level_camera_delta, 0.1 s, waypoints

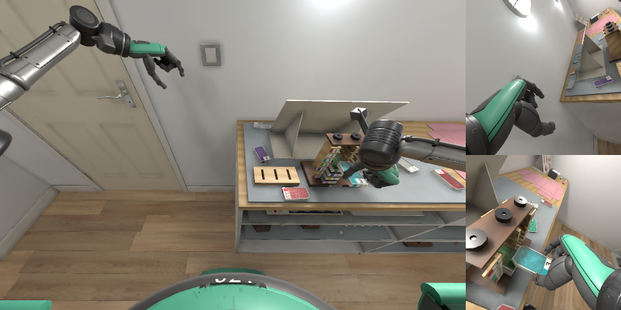R 377 392 274, -4 98 21, 100 4 -1, 27, tips 14 17 124, 15 74 125, 7 45 63, -10 43 56, -22 42 51. L -206 213 550, 28 94 19, -78 34 -53, 38, tips 15 -10 124, 15 -83 125, 6 -44 74, -10 -40 66, -22 -39 59. Base. Head 0 45. Camera 547, 0 74 68, 100 0 0

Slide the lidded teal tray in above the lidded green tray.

R494499500500500501484t502522495i503479495m500500500r500500500l500500500 L500499499500500500499t499500500i500500500m500500500r500500500l500500500 B500501500 E499500
